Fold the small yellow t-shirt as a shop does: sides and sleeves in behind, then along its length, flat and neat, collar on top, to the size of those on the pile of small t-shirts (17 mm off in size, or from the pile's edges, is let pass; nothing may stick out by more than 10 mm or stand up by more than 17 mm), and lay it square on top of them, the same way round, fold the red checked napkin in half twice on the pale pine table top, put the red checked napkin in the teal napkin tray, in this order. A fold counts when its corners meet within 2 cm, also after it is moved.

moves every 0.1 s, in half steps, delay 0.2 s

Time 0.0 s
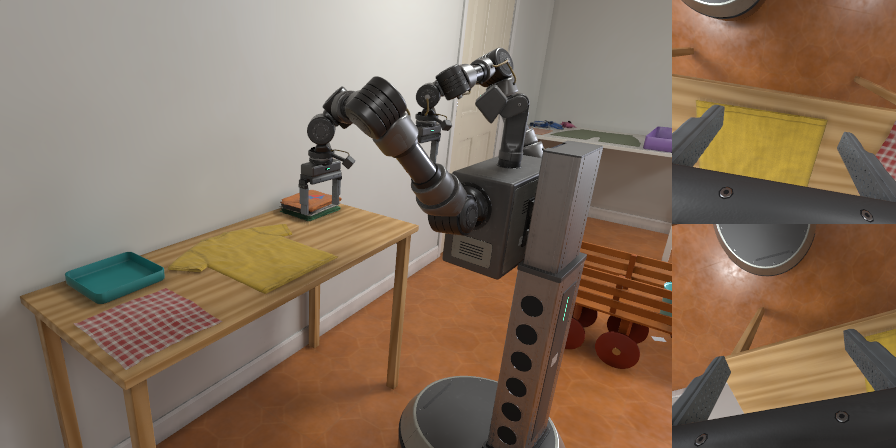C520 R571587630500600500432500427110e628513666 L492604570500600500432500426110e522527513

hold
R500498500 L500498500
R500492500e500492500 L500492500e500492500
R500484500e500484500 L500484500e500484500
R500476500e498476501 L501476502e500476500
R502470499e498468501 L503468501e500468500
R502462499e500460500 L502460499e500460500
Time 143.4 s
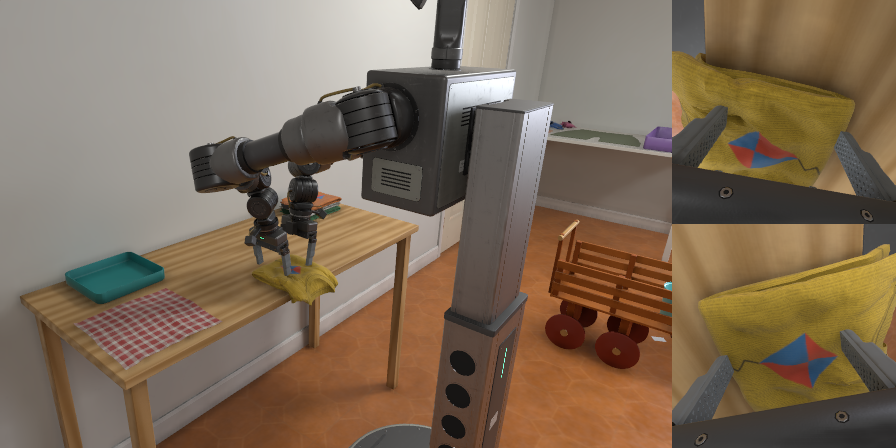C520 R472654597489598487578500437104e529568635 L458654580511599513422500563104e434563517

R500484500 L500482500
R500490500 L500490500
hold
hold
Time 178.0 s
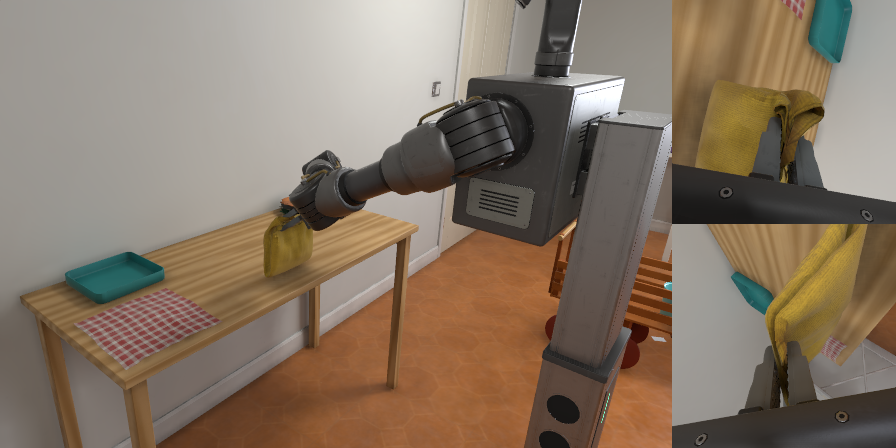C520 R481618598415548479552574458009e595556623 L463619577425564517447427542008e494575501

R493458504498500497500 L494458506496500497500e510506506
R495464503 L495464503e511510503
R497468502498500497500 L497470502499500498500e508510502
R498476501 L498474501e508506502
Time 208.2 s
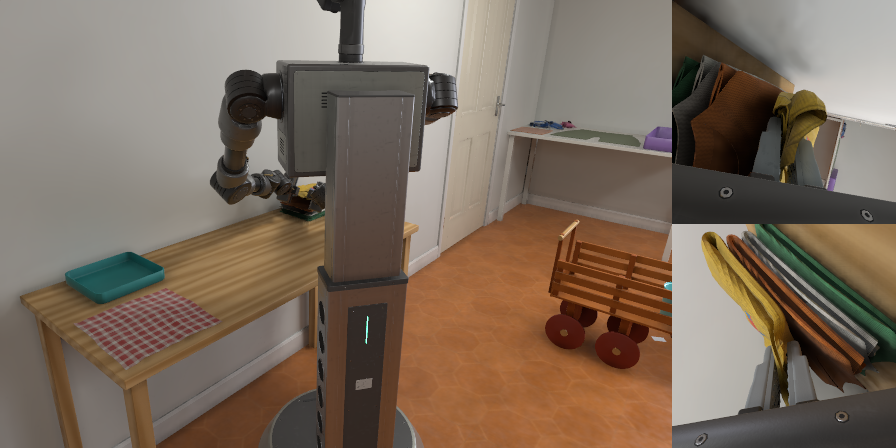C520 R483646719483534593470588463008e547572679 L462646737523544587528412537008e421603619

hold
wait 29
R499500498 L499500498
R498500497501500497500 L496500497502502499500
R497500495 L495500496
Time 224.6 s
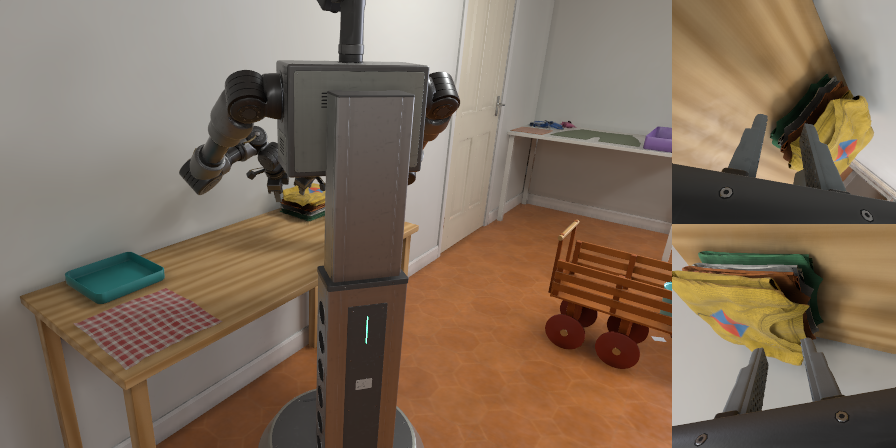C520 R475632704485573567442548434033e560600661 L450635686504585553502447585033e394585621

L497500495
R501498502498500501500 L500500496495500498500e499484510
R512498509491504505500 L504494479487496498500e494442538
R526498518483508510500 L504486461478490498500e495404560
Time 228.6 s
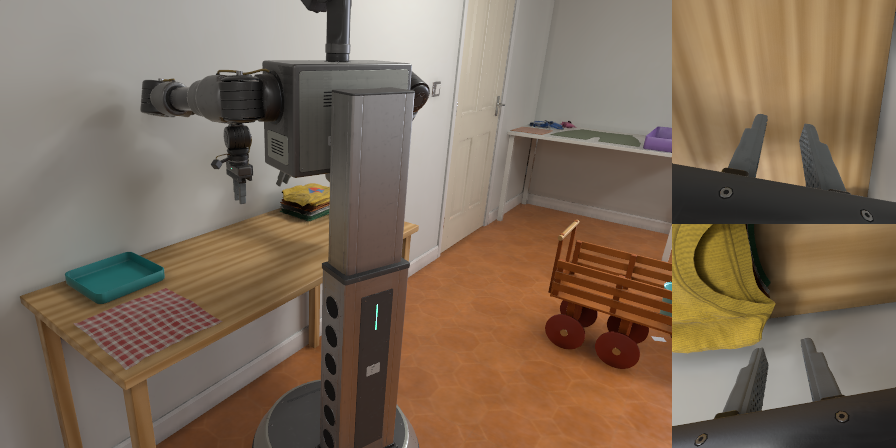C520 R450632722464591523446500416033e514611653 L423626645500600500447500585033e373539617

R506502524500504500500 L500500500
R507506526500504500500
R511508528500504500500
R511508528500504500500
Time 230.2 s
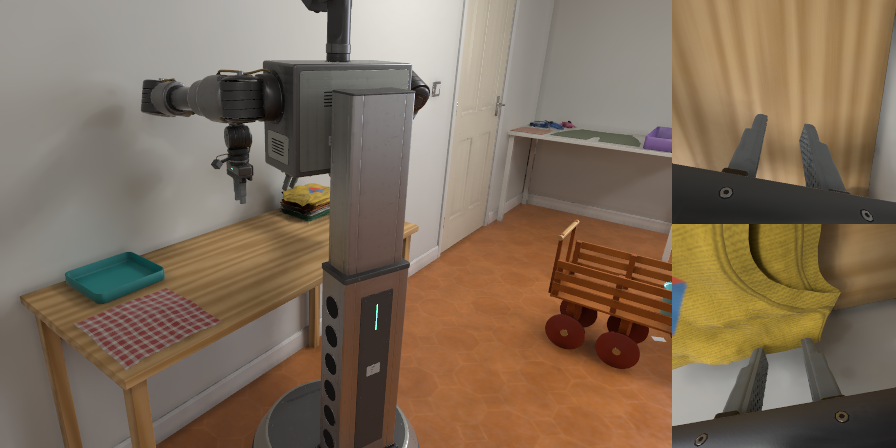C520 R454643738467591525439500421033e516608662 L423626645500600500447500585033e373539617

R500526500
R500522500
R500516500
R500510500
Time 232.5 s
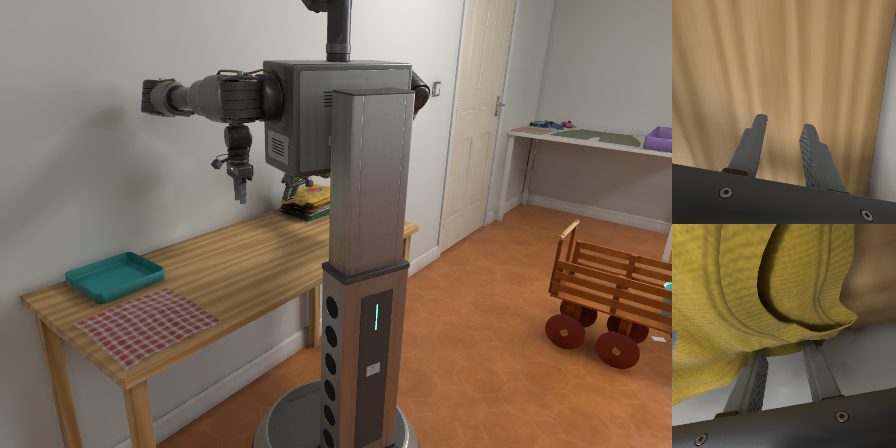C520 R454653738467591525439500421033e518609662 L423626645500600500447500585033e373539617

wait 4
R500496500
R500488500
R500478500
R502472499
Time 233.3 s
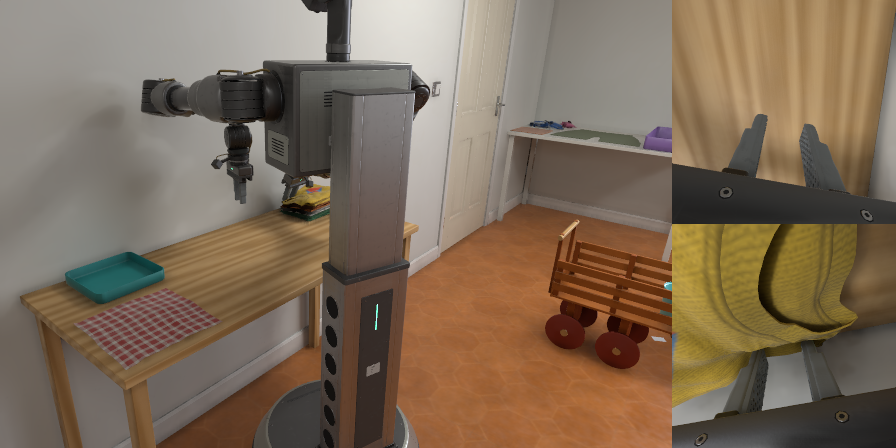C520 R454653738467591525439500421033e518609662 L423626645500600500447500585033e373539617

R502466499
R503462501
R502462503
R505464504
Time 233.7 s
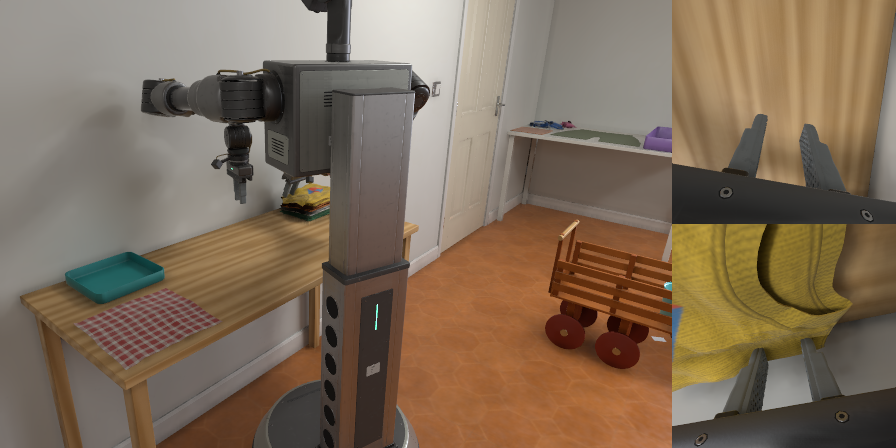C520 R454647738467591525439500421033e517609661 L423626645500600500447500585033e373539617

R510468510
R517470518502502499500
R523476526
R528482530500500500500
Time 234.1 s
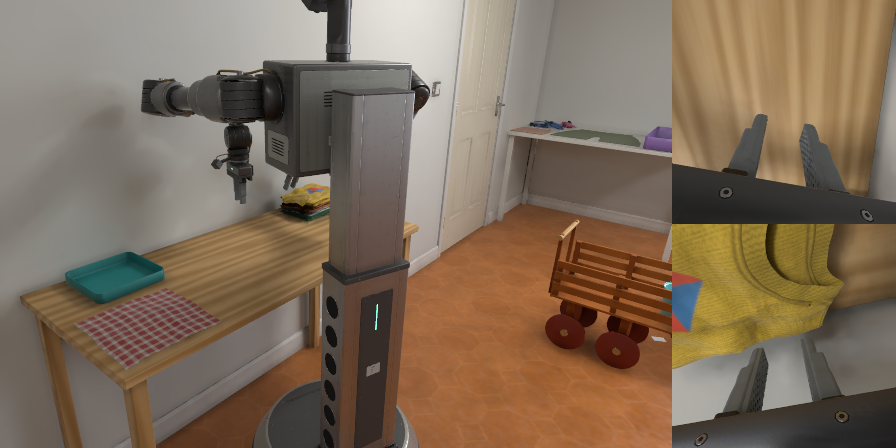C520 R456640740467591525439500421033e516607663 L423626645500600500447500585033e373539617

R526490531
R524498530
R524502530
R525502532
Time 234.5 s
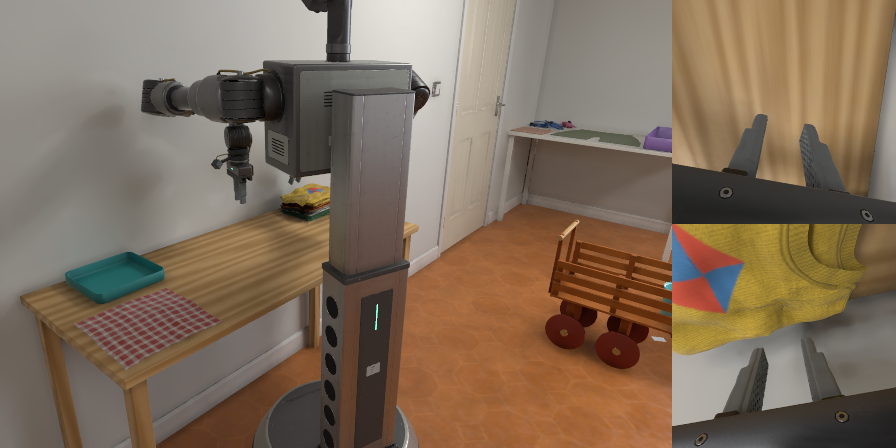C520 R461637746467591526439500421033e516606666 L423626645500600500447500585033e373539617

R523504529
R518506524
R512506518
R510504513
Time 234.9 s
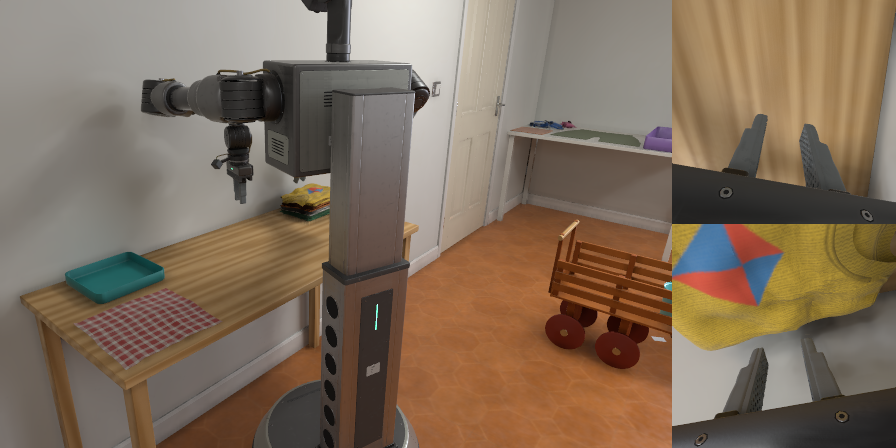C520 R466638752467591526439500421033e517604670 L423626645500600500447500585033e373539617

hold
R502500503
hold
hold
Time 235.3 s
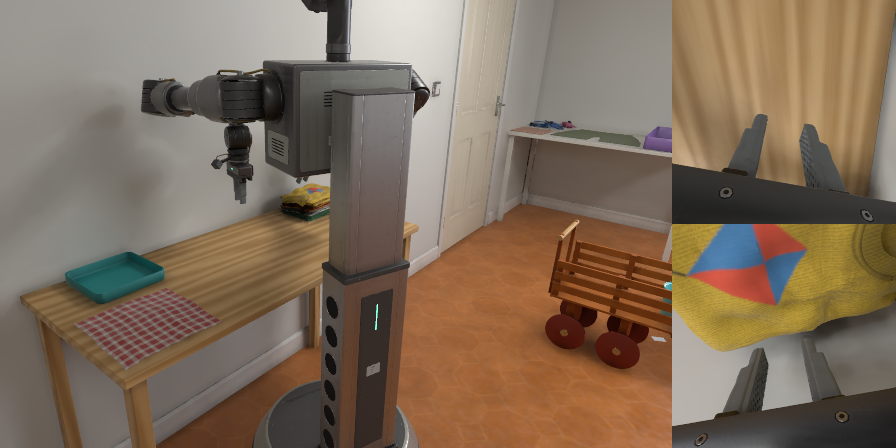C520 R467638754467591526439500421033e517604671 L423626645500600500447500585033e373539617

hold
R504502503500500500519
R507504505500500500537
R510506510
R512508514
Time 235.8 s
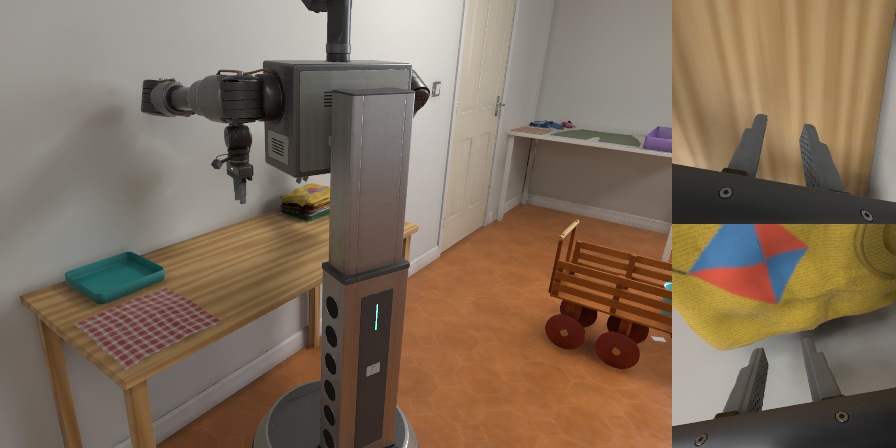C520 R468639755467591526439500421033e518603671 L423626645500600500447500585033e373539617

R512512514
R512514514
R509516509
R506516506
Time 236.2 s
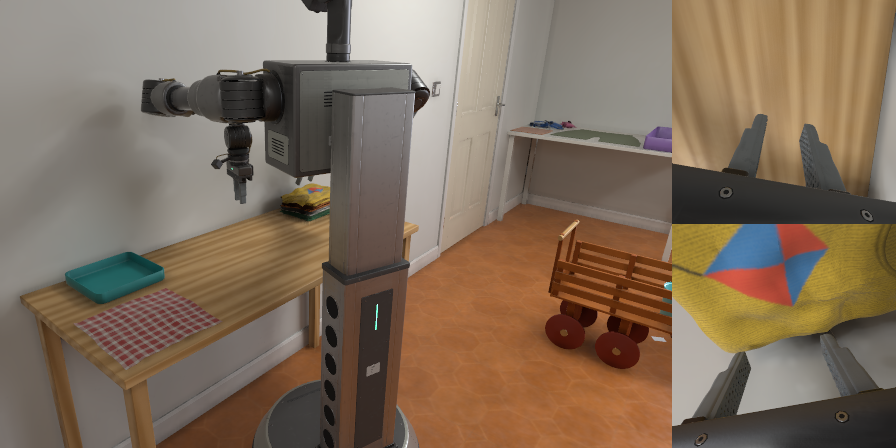C520 R470641757467591526439500421070e519603673 L423626645500600500447500585033e373539617

R503520501
R503520501
R503524501
R501524502
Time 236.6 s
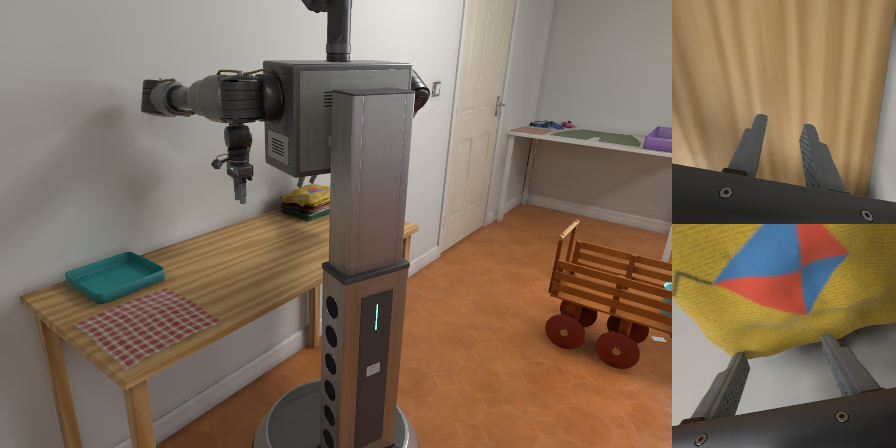C520 R471644758467591526439500421070e520603673 L423626645500600500447500585033e373539617

R500524500
R500522500
R500518500
R500514500
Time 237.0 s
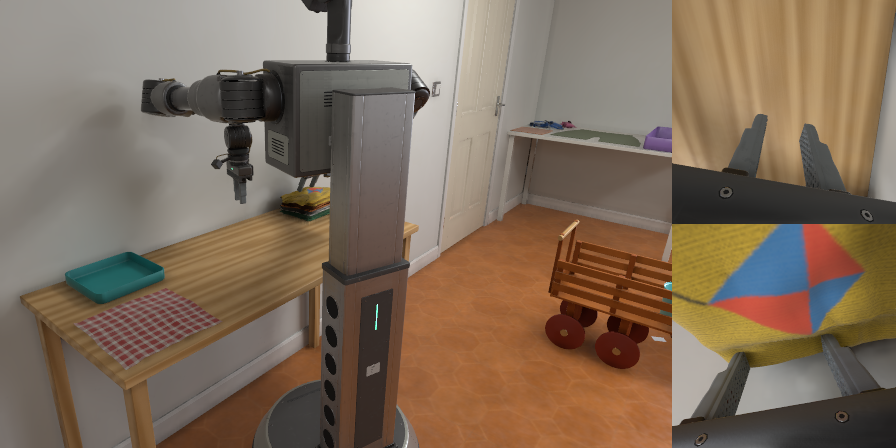C520 R471649759467591526439500421070e521603674 L423626645500600500447500585033e373539617

hold
hold
hold
hold
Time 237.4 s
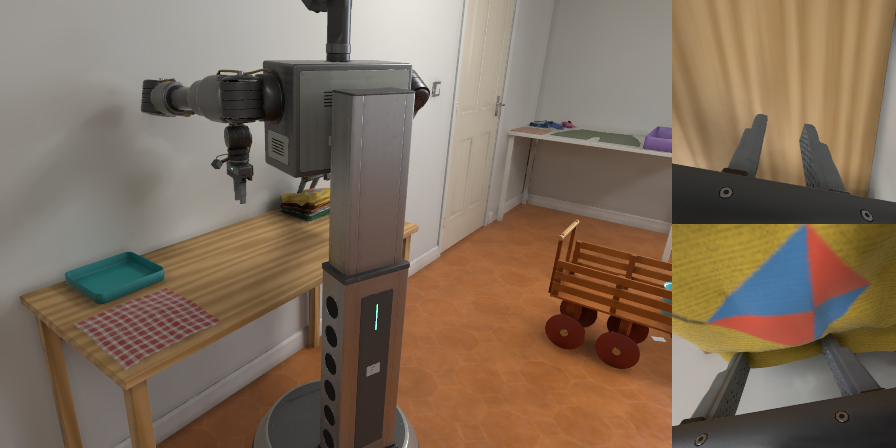C520 R471651759467591526439500421070e521603674 L423626645500600500447500585033e373539617

hold
R500496500
R500490500
R500482500
R499478498
R500472500
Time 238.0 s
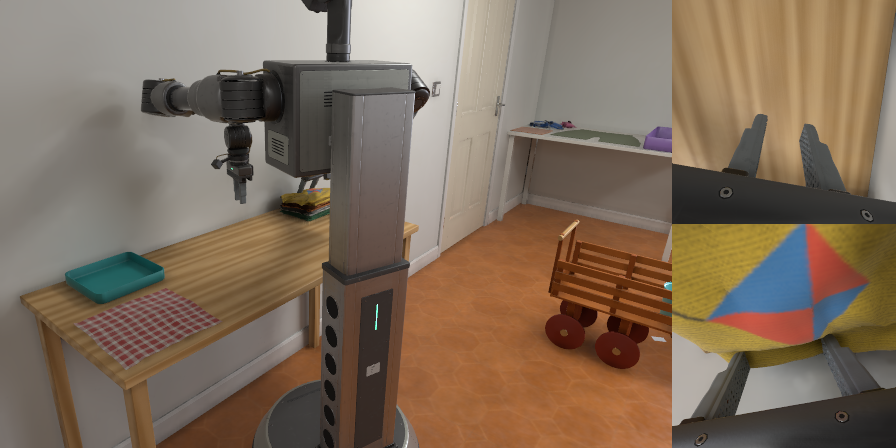C520 R471650758467591526439500421070e521603674 L423626645500600500447500585033e373539617

R502470499
R502468499
R502470499
R504472495
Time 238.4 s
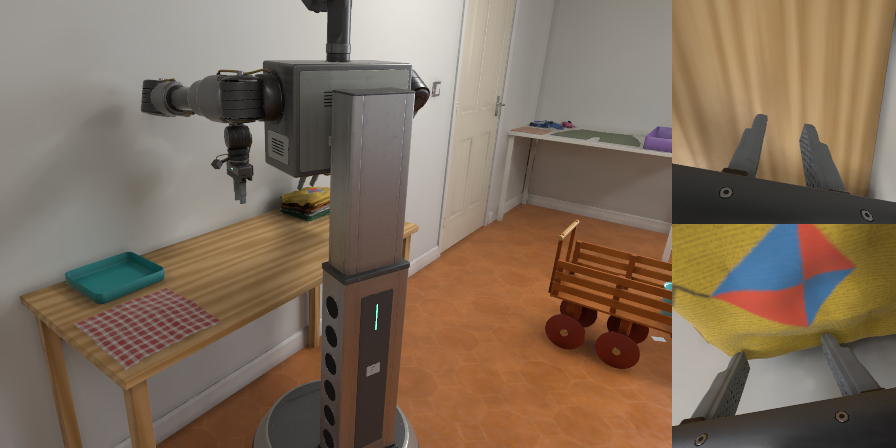C520 R471645758467591526439500421070e520603673 L423626645500600500447500585033e373539617

R510474492
R516476484
R523478480
R526484477
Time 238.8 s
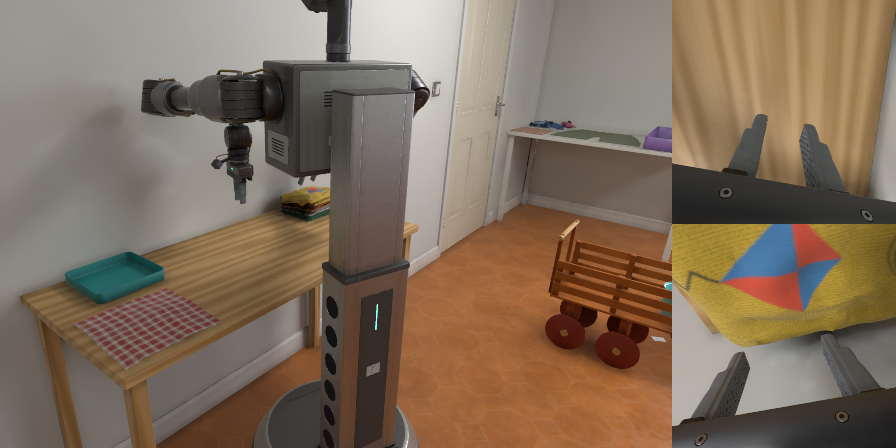C520 R473639757467591526439500421070e519604672 L423626645500600500447500585033e373539617

R525490479
R525498479
R522500478
R520504482
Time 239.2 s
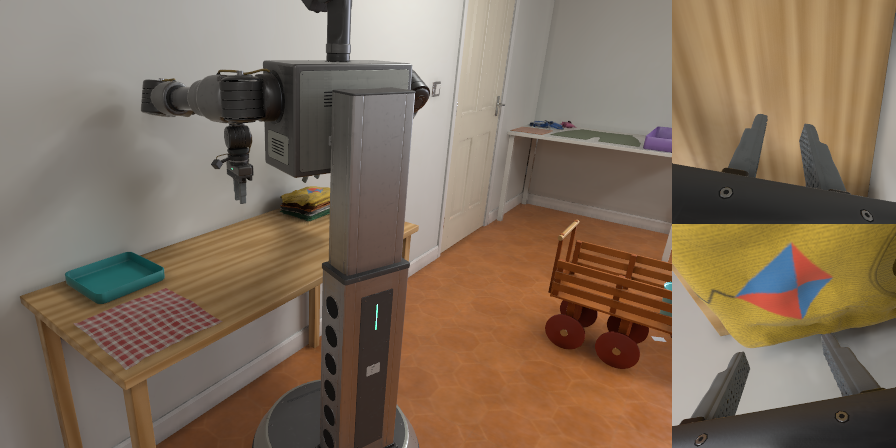C520 R478636753467591526439500421070e519607667 L423626645500600500447500585033e373539617

R516506484
R514504488
R510504490
hold
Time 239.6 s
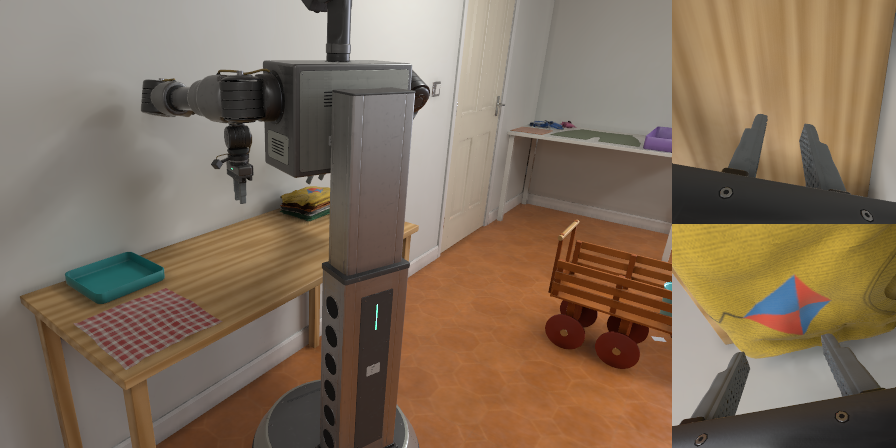C520 R482637749467591526439500421070e519609663 L423626645500600500447500585033e373539617

hold
hold
R498500497
R494500490
R490502483
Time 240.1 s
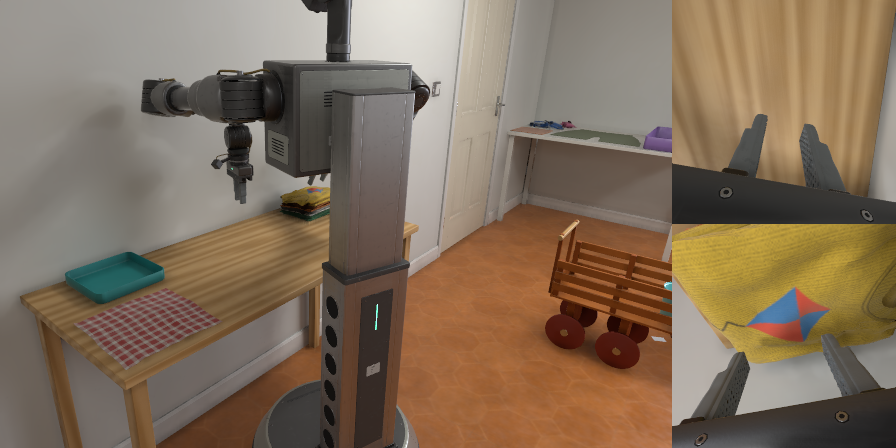C520 R483637748467591526439500421070e519609662 L423626645500600500447500585033e373539617

R490502478501500502500
R489504476
R488508475
R488510475
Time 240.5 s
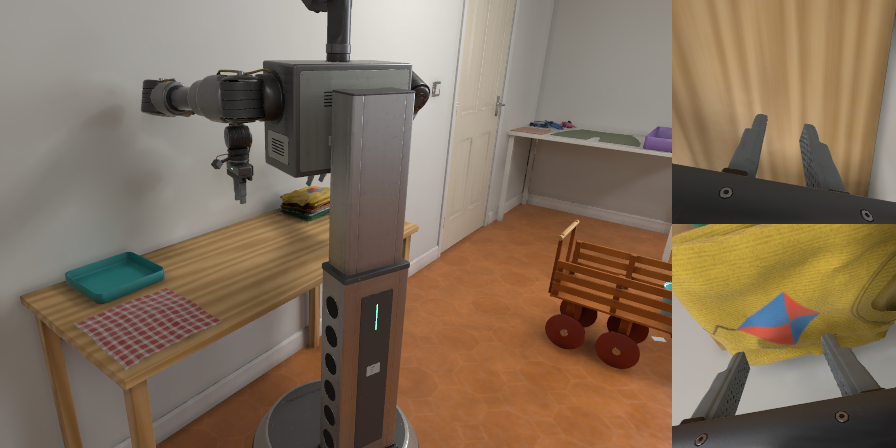C520 R481637745466590526439500421070e519611659 L423626645500600500447500585033e373539617

R492512477
R494514481
R494516485
R498522488
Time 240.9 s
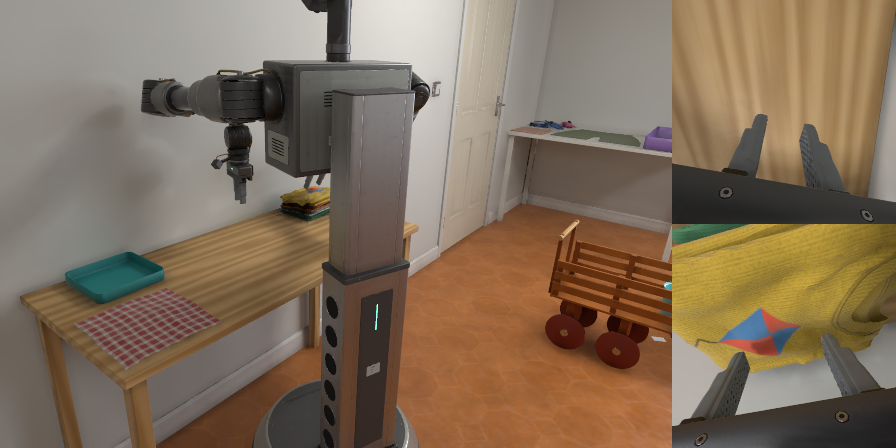C520 R479640740466590526439500421070e520613655 L423626645500600500447500585033e373539617

R501528493
R500530496
R501530497
R501526497
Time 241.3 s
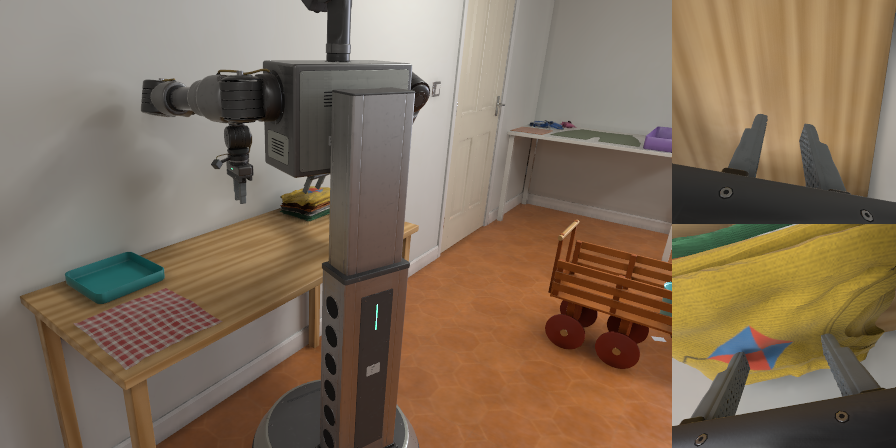C520 R478644738466590526439500421070e522614653 L423626645500600500447500585033e373539617

R502520499
R500516500
R500514500
hold
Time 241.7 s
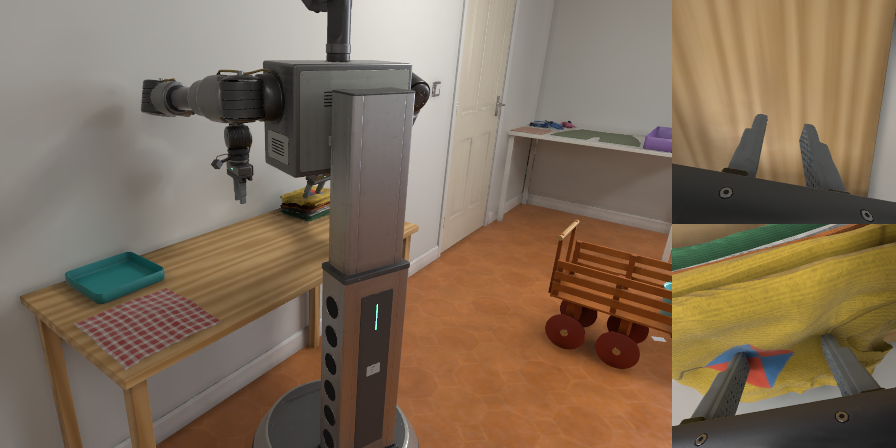C520 R478649737466590526439500421070e523615652 L423626645500600500447500585033e373539617

hold
hold
hold
R500496500
R500490500
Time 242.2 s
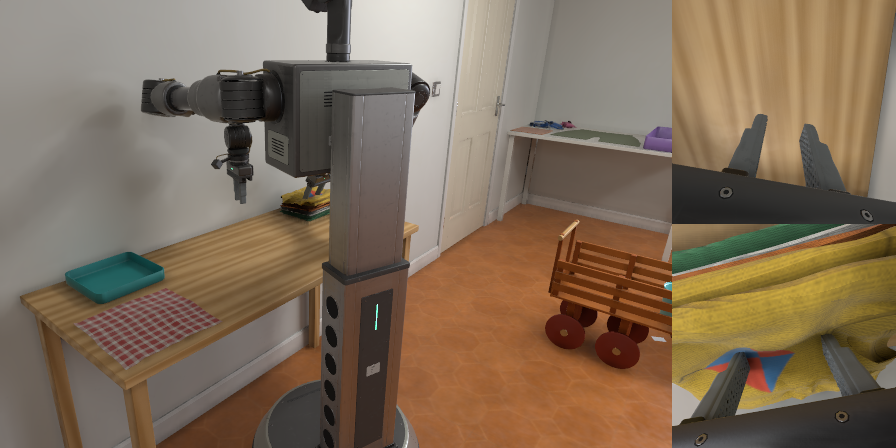C520 R478651737466590526439500421070e524615652 L423626645500600500447500585033e373539617

R501480502
R503474501
R502470499497500499500
R502468499
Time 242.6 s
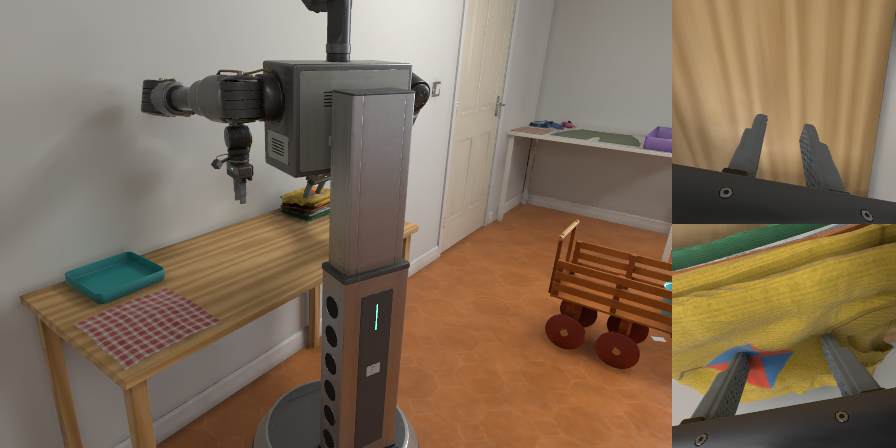C520 R479647737466590526439500421070e522615652 L423626645500600500447500585033e373539617

R502470499
R507476496
R513476495499500498500
R520478491
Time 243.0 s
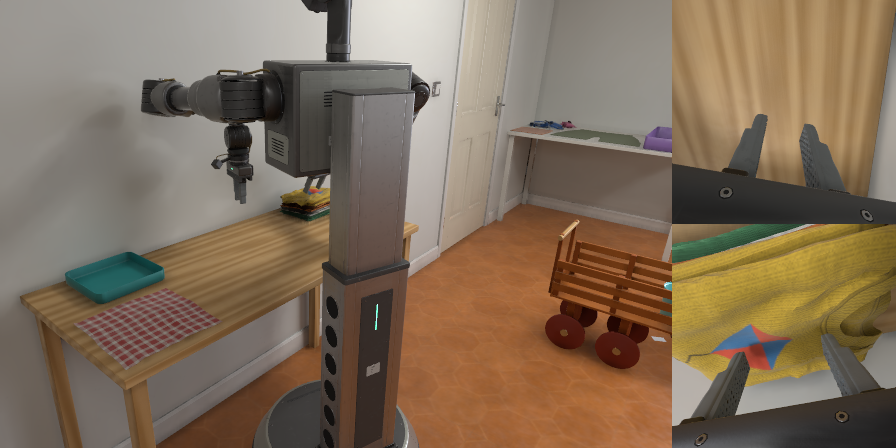C520 R479641737466591525439499421070e520613653 L423626645500600500447500585033e373539617

R525480488499500498500
R532484487498500497500
R533490489
R531496490e507506492
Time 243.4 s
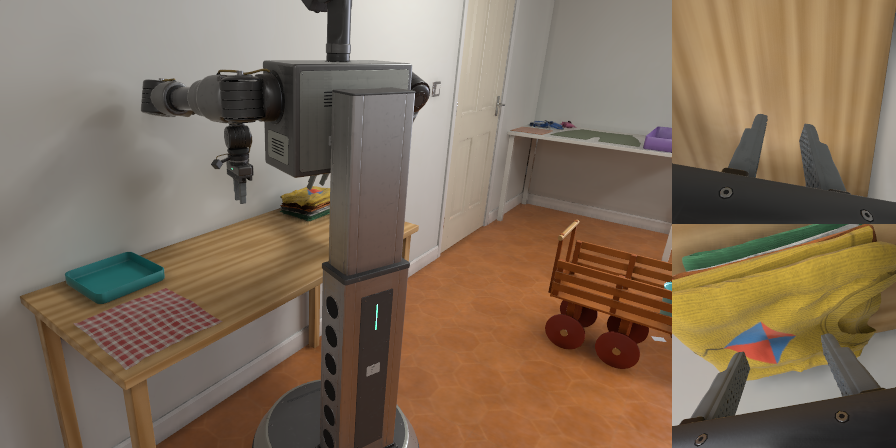C520 R484637735468591524439500421070e519613651 L423626645500600500447500585033e373539617

R529500491496500497500e510506492
R530502492e511506496
R528502496e510504497
R523506496499500498500
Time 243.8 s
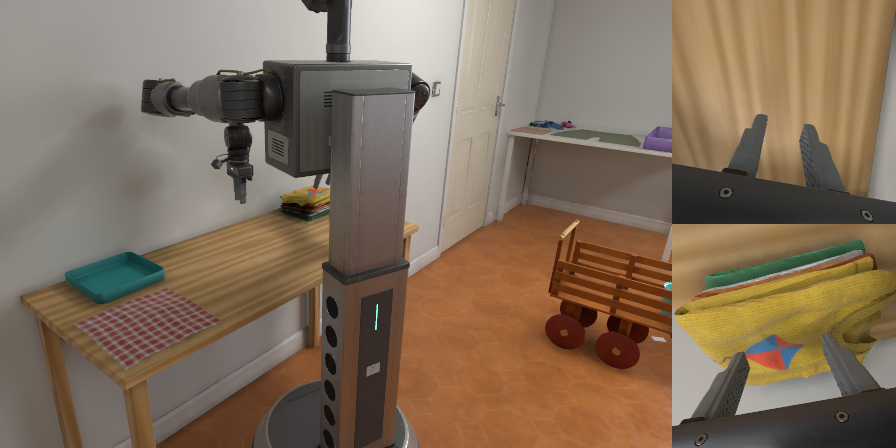C520 R491637733469592523439499421070e520614650 L423626645500600500447500585033e373539617

R517504497
R513504499499500498500
hold
hold
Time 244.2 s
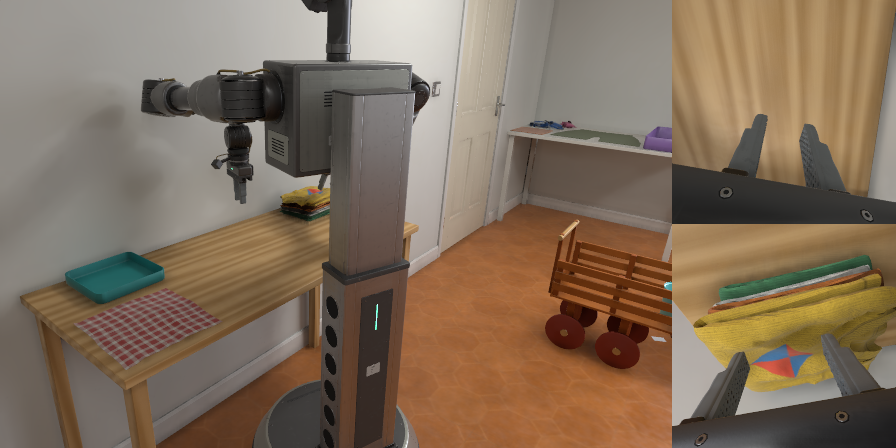C520 R494638732470593522439499421070e521615649 L423626645500600500447500585033e373539617

R500500500
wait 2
R504502503
R507504505
R509508509
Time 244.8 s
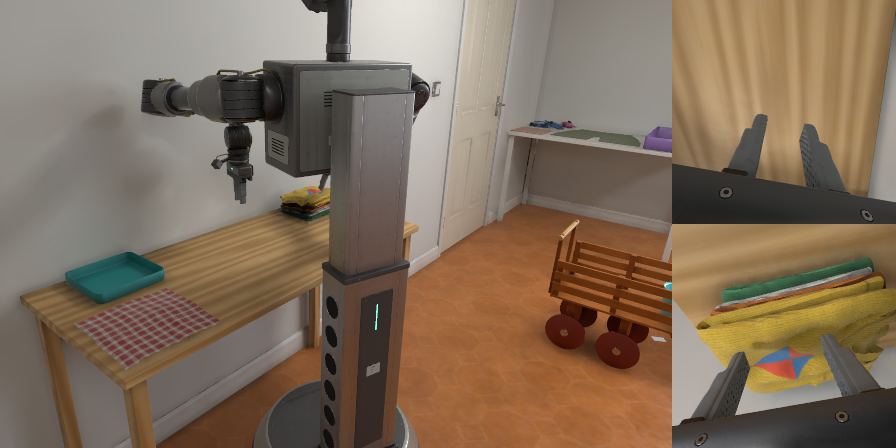C520 R495638733470593522439499421070e521615649 L423626645500600500447500585033e373539617

R512510509502500499500
R513514511
R515516510
R512518509
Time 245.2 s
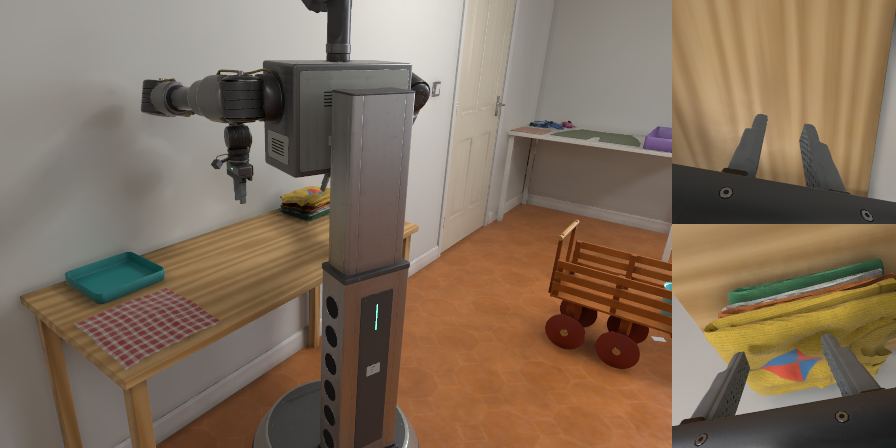C520 R497640735470593523439500421070e522615650 L423626645500600500447500585033e373539617

R508518507
R504520503
R503522501
R503524501
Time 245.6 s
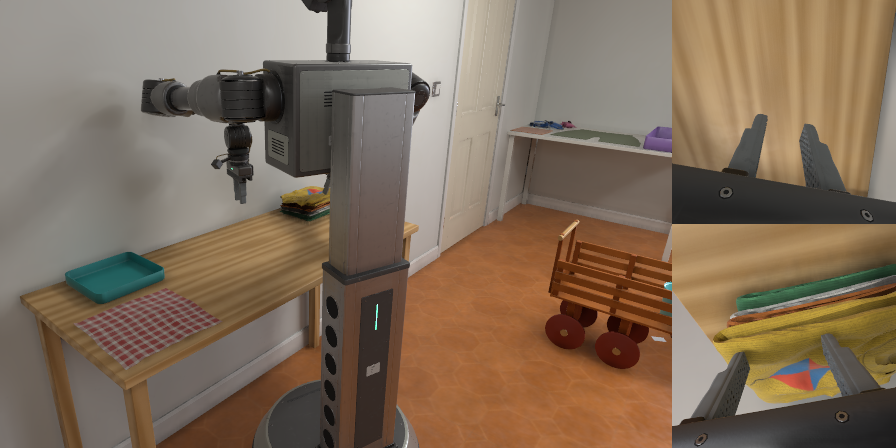C520 R499644736470593523439500421070e523615650 L423626645500600500447500585033e373539617

R503524501
R503524501
R502522499
R500518500
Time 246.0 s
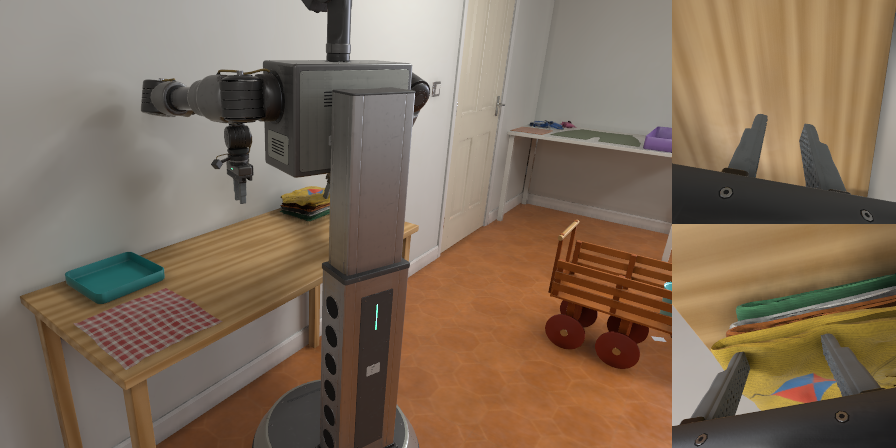C520 R499649736470593523439500421070e524616649 L423626645500600500447500585033e373539617

R500512500
R500508500
hold
hold
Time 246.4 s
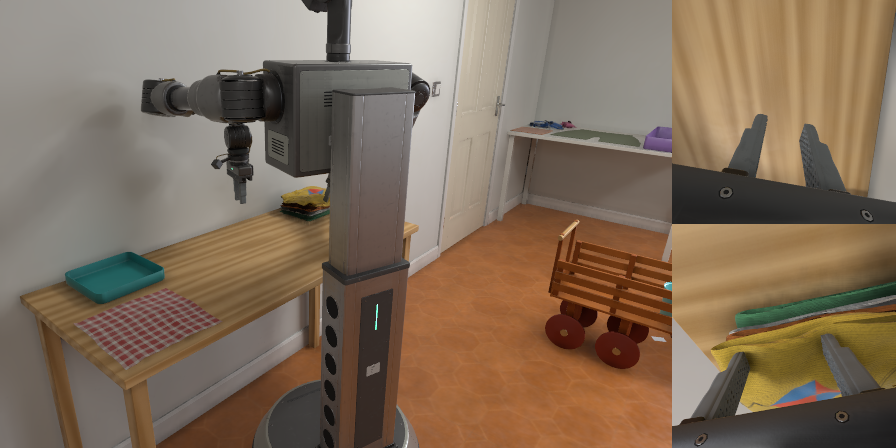C520 R499651736470593523439500421070e525617648 L423626645500600500447500585033e373539617

hold
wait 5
R500494500500500500497
R500486500
R498478501
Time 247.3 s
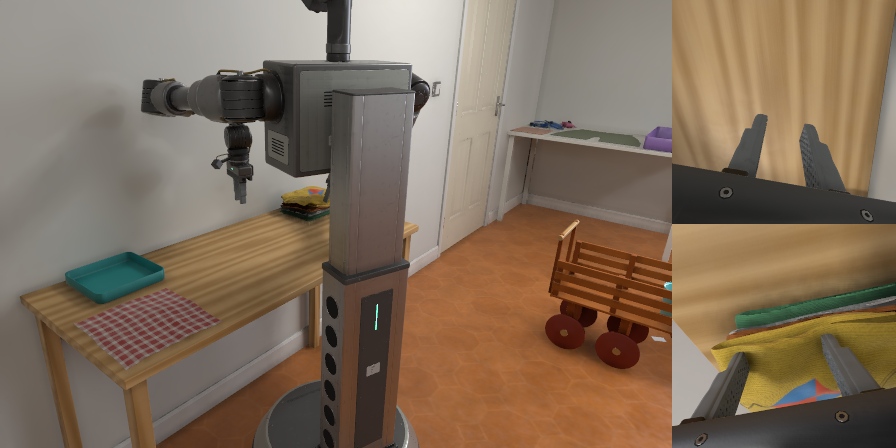C520 R500651736470593523439500421070e525617648 L423626645500600500447500585033e373539617

R497472499500500500497
R497468499
R499466498
R496468497
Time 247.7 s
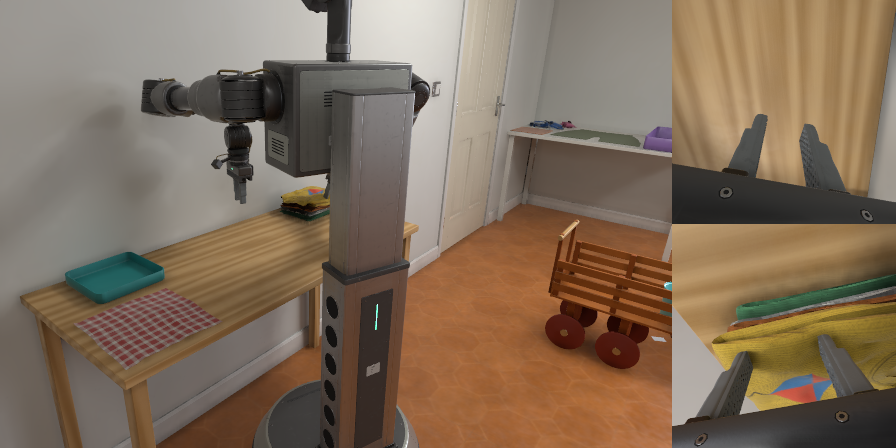C520 R499646736470593523439500421064e524616649 L423626645500600500447500585033e373539617

R493472492
R488472486
R482476480500500500497
R478482478
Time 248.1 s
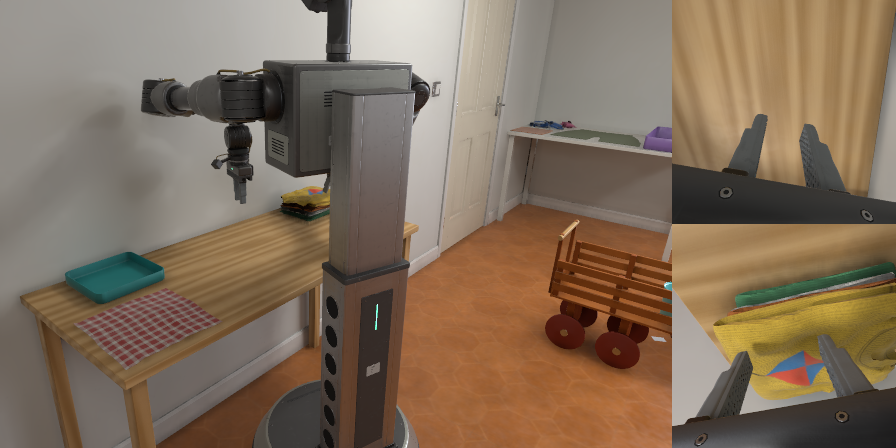C520 R498640735470593523439500421064e522615650 L423626645500600500447500585033e373539617

R478490478
R487494484
R494498494500500500500e513506499
R499500498e520506503
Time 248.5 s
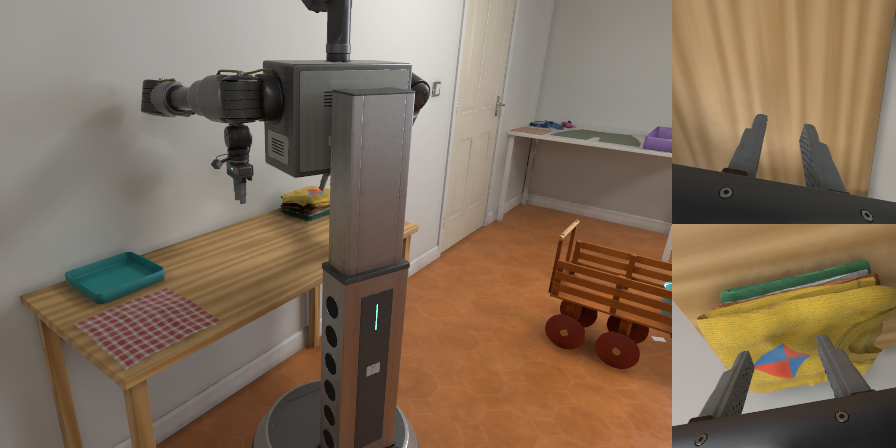C520 R494637731471593523439500421061e522616647 L423626645500600500447500585033e373539617

R496500493e518506499
R489498483e510506492
R486498483e507506492
R488500486
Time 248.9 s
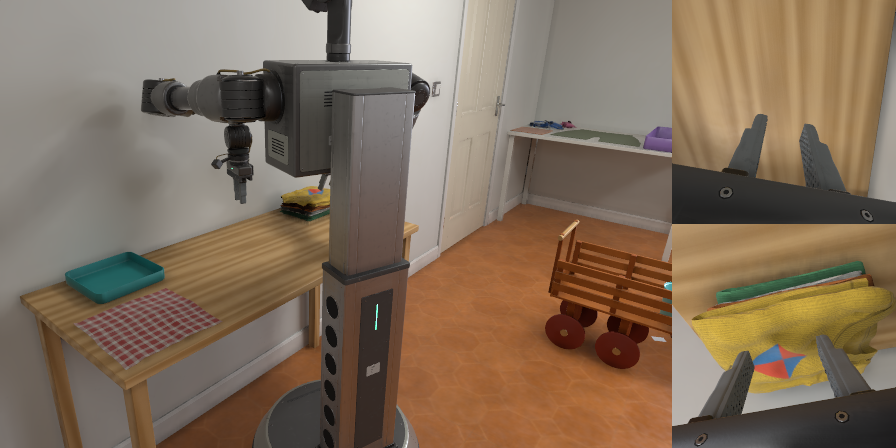C520 R493637729471593523439500421061e525617647 L423626645500600500447500585033e373539617

R493500492
hold
hold
hold
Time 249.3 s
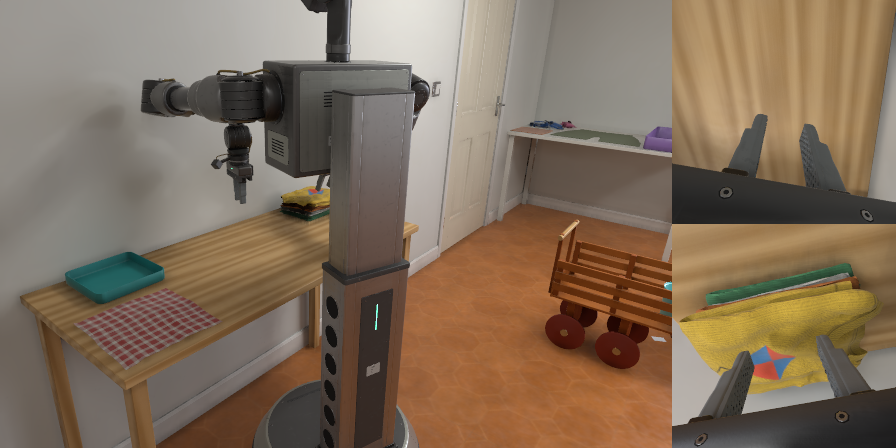C520 R491637727471593523439500421061e526618646 L423626645500600500447500585033e373539617

R497500495500500500497
R494500490500500500494
R490500485
R488500482500500500496
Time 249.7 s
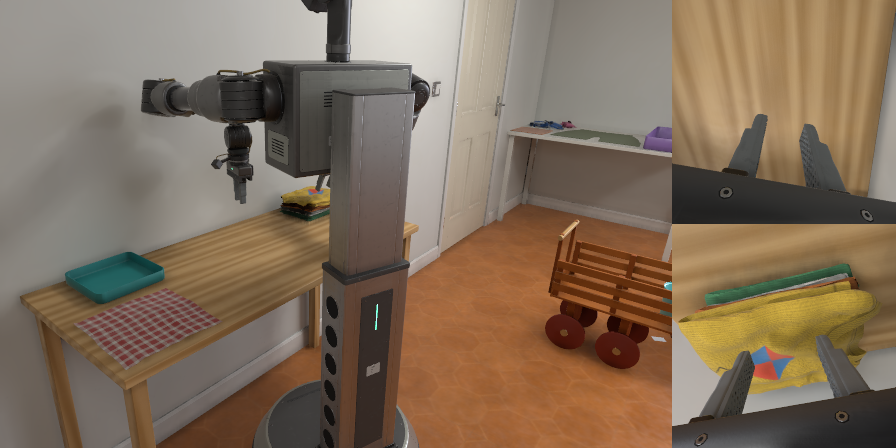C520 R490637726471593523439500421055e526618645 L423626645500600500447500585033e373539617

R483502477
R481502474500500500495
R481502474
R484504475498500501495
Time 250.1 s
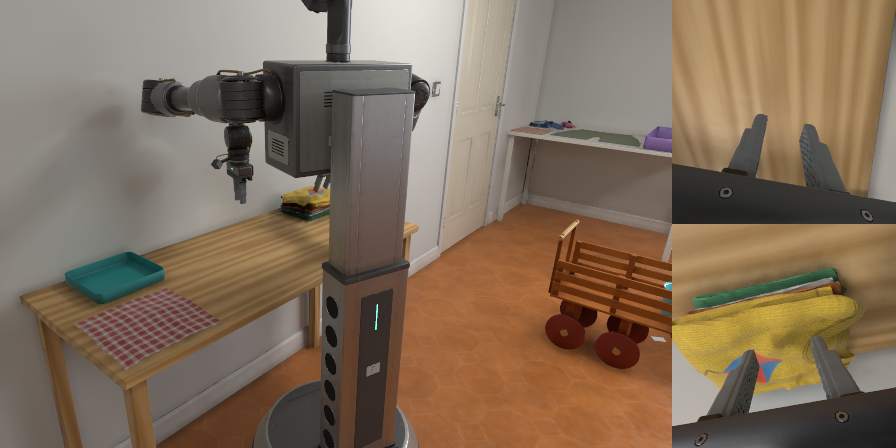C520 R487637722471593523439501421046e527619643 L423626645500600500447500585033e373539617

R484506475
R485508476
R484512479
R486518483
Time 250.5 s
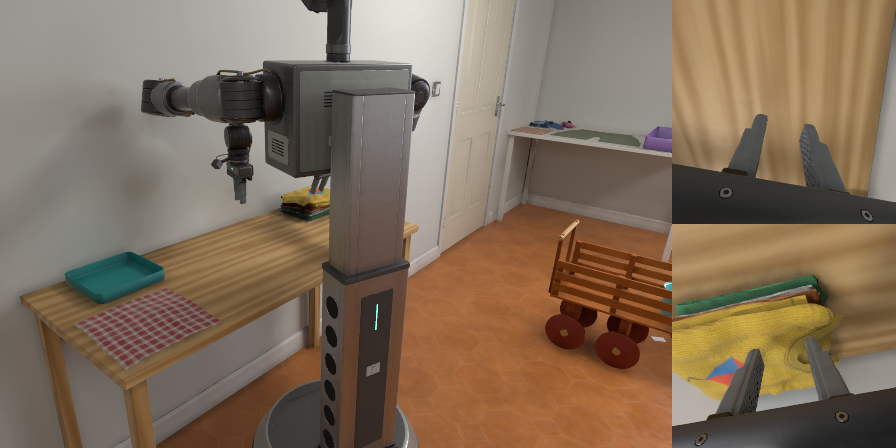C520 R484639717471593522439500421041e529620640 L423626645500600500447500585033e373539617

R490526485
R494532490
R499532494
R501532497
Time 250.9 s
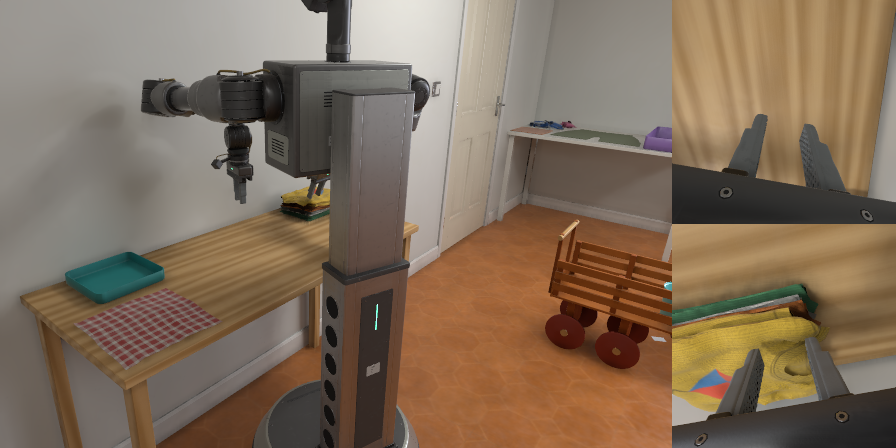C520 R481644714471593522439500421041e530621637 L423626645500600500447500585033e373539617

R502532499
R500530500500500500497
R500526500501500502496
R502524499500500500508
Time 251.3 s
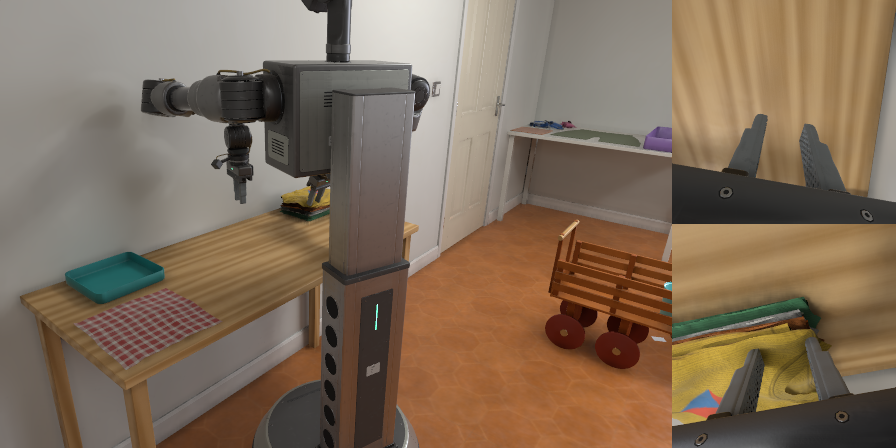C520 R482650713470593522439500421041e531621635 L423626645500600500447500585033e373539617

R502518499500500500503
R500514500
hold
hold
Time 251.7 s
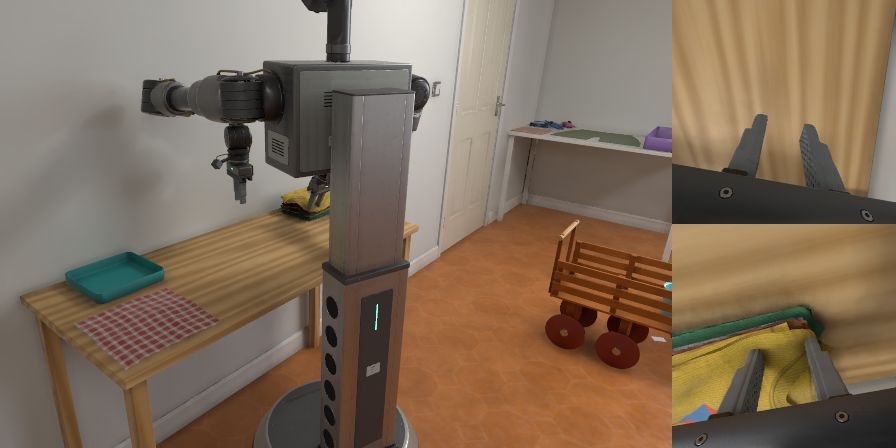C520 R482654713470593522439500421040e531621633 L423626645500600500447500585033e373539617

hold
hold
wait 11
Re507500508
hold
